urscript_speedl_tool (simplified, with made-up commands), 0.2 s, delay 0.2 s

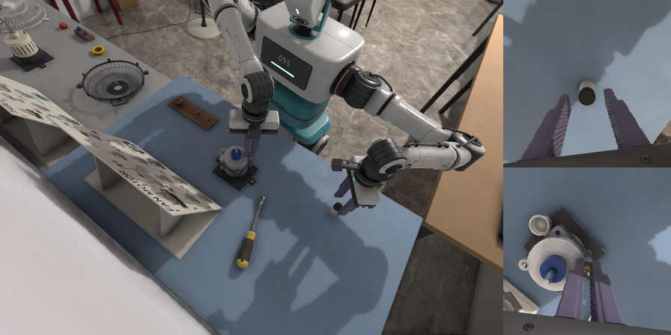R 46 656 455, 0 100 0, 100 0 4, 9. L 325 690 305, 0 100 0, 2 0 100, 47. Base. Camera 1715, 7 85 52, 100 -8 0

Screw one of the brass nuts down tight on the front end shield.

right: speedl(in_tool([-0.005, 0.001, 0.000, 0.00, 0.00, 0.00]), a=5)
right: rq_move(217)
left: speedl(in_tool([0.000, 0.000, 0.000, 0.00, 0.00, 0.00]), a=5)
left: rq_move(161)
set_base([0.000, 0.000, 0.00])
